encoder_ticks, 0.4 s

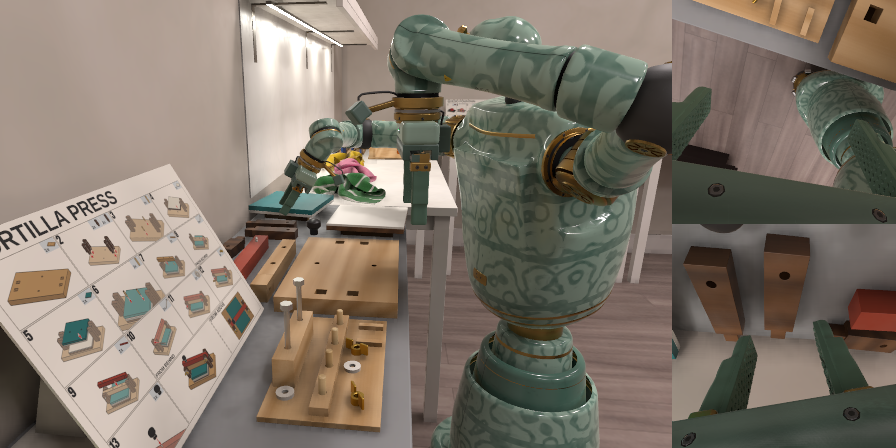R joints 99 54 -83 117 -157 109 28, 569 -276 90, 49 -19 -85, 9 98 -16, 47. L joints 142 59 -104 112 -109 126 -7, 439 285 224, -1 0 -100, -26 -96 0, 110. Torso joints 227. Base. Camera 692 919 397, -20 -94 -29, -98 21 -1
3177,2665,1103,3374,260,3293,2368,47,3659,2715,868,3319,812,3485,1973,110,227,0,0,2048

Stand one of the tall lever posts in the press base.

3159,2663,1083,3345,228,3233,2602,47,3662,2714,869,3318,812,3488,1970,110,226,0,0,2048
